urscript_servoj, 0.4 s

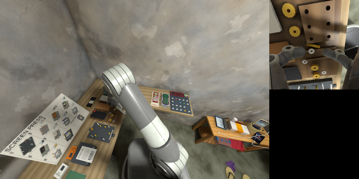R joints -45 43 -11 102 -1 44 134, 503 318 36, -1 -3 -100, -46 -89 3, 41, tips 0 -33 158, 30 119 162, 0 31 160, -30 123 158. Torso joints 763. Base. Camera 19 153 831, 67 -3 -74, -5 -100 0
servoj([-0.7770, 0.7495, -0.1884, 1.7760, -0.0093, 0.7671, 2.3303])
rq_move(187)
set_thumb([0.000, -0.033, 0.158])
set_index([0.030, 0.119, 0.162])
set_middle([0.000, 0.031, 0.160])
set_ring([-0.030, 0.123, 0.158])
set_torso([0.763])
set_base([0.000, 0.000, 0.0000])

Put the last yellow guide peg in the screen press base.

servoj([-0.7729, 0.7861, -0.1814, 1.7736, 0.0126, 0.7250, 2.3343])
rq_move(186)
set_thumb([0.000, -0.033, 0.157])
set_index([0.030, 0.122, 0.159])
set_ring([-0.030, 0.125, 0.157])
set_base([0.000, 0.000, -0.0003])
